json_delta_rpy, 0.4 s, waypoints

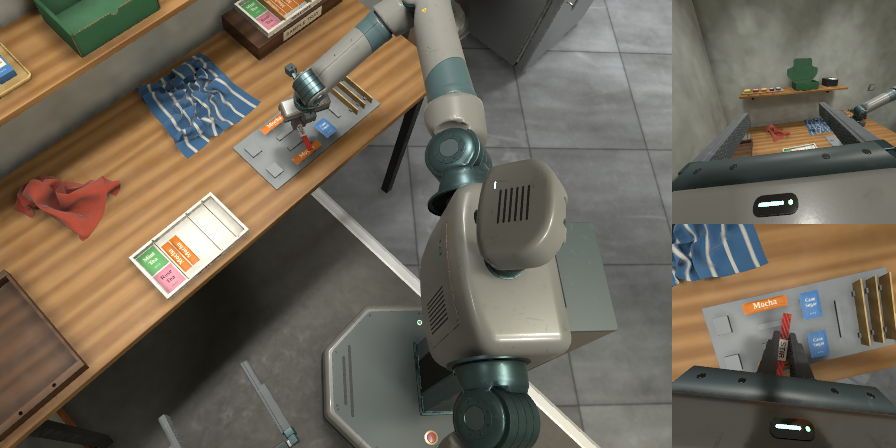R 371 -623 81, 9 -24 -97, -93 -37 0, 16. L 526 195 589, 51 -86 -7, -85 -52 12, 128. Base. Camera 409 314 1496, -9 -40 -91, -100 4 8

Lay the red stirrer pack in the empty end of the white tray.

{"right": {"position": {"x": 24.7, "y": 35.3, "z": 15.3}, "rotation": {"roll": 0.1, "pitch": 0.0, "yaw": -21.2}, "grip": 0.11}, "left": {"position": {"x": -0.4, "y": 0.1, "z": 0.2}, "rotation": {"roll": 0.0, "pitch": -0.1, "yaw": 0.0}}}
